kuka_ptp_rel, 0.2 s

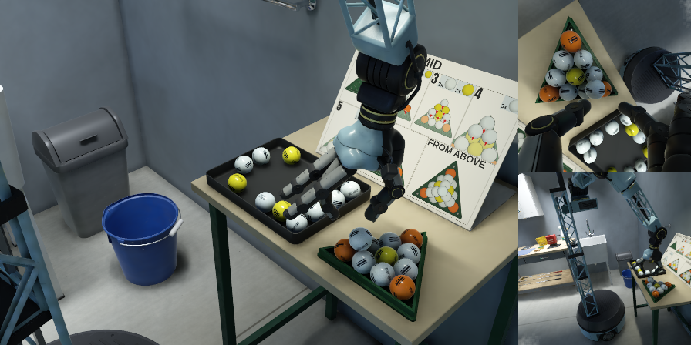R joints 83 84 33 92 -73 41 -138, 371 -502 117, -12 10 -99, -66 73 15, 47, tips 0 -36 176, 30 121 161, 0 34 178, -30 120 161. Torso joints 919. Camera -353 -851 736, 66 51 -56, 59 -80 -3

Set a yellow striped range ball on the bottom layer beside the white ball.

PTP_REL {A1 -3.47, A2 -1.90, A3 -1.01, A4 4.12, A5 -2.09, A6 0.92, A7 3.27}
GRIP(47.0)
SET_index({index_x 0.0, index_y 1.5, index_z -0.7})
SET_torso({t1 -5.2})
